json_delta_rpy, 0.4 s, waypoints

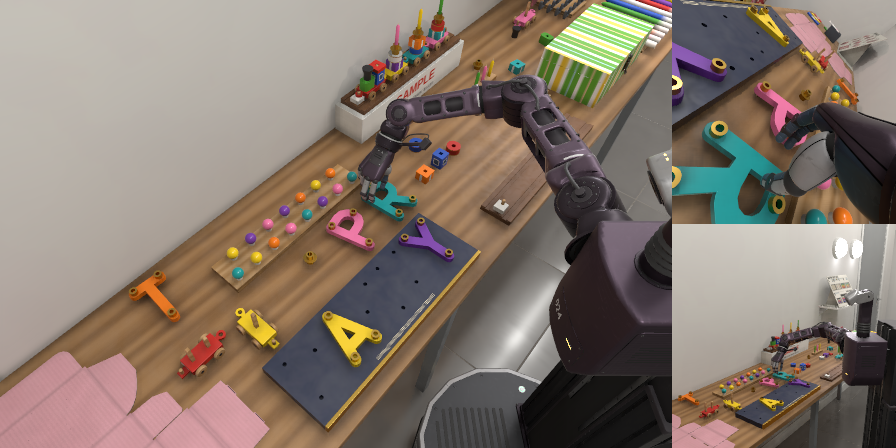R 402 -446 62, 0 0 -100, 62 79 0, 38, tips 13 14 105, 20 64 106, 5 65 105, -8 34 56, -18 32 51. Base. Camera 489 378 994, 1 -61 -79, -100 -1 -1

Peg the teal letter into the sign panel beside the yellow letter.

{"arm": {"position": {"x": 0.2, "y": -1.4, "z": -35.6}, "rotation": {"roll": -0.1, "pitch": 0.0, "yaw": 0.0}, "thumb": {"thumb_x": 0.1, "thumb_y": -0.2, "thumb_z": 0.0}, "index": {"index_x": 0.0, "index_y": 0.1, "index_z": 0.0}, "middle": {"middle_x": -0.1, "middle_y": -0.6, "middle_z": 0.0}, "ring": {"ring_x": 0.0, "ring_y": 0.1, "ring_z": 0.1}, "little": {"little_x": 0.2, "little_y": -0.1, "little_z": 0.0}}, "base": {"forward": -0.1, "left": -0.1, "turn_left": 0.0}}
